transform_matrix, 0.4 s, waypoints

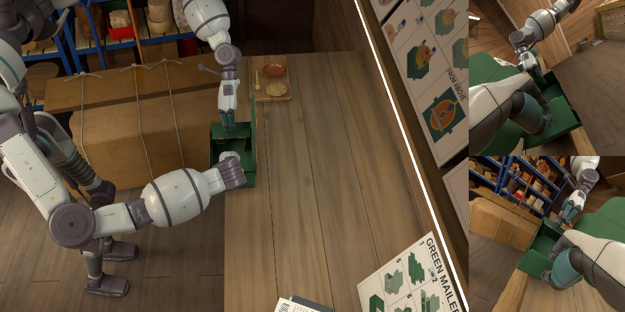R 667 -132 49, 1 17 -99, -3 99 17, 0, tips 22 46 152, 26 70 153, 9 56 78. L 641 79 98, 0 -11 -99, -14 98 -11, 0, tips 25 -46 150, 23 -80 154, 8 -54 91. Base. Camera 826 -1171 1278, -9 68 -73, 100 8 -5
right matrix: -1.000 -0.027 0.014 0.667 -0.024 0.986 0.168 -0.132 -0.018 0.167 -0.986 0.049; gripper: 0.000; thumb: 0.022 0.046 0.152; index: 0.026 0.070 0.153; middle: 0.009 0.056 0.078
left matrix: -0.990 -0.144 0.002 0.641 -0.143 0.984 -0.109 0.079 0.013 -0.108 -0.994 0.098; gripper: 0.000; thumb: 0.025 -0.046 0.150; index: 0.023 -0.080 0.154; middle: 0.008 -0.054 0.091
base: 0.000 0.000 0.000

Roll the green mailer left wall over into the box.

right matrix: -1.000 -0.027 0.006 0.667 -0.026 0.985 0.172 -0.132 -0.010 0.172 -0.985 0.047; thumb: 0.026 0.076 0.139; index: 0.029 0.044 0.141; middle: 0.009 0.055 0.080
left matrix: -0.990 -0.144 0.006 0.642 -0.143 0.985 -0.100 0.079 0.009 -0.100 -0.995 0.090; gripper: 0.028; thumb: 0.018 -0.022 0.155; index: 0.023 -0.085 0.156; middle: 0.008 -0.054 0.092
base: 0.000 0.000 0.001
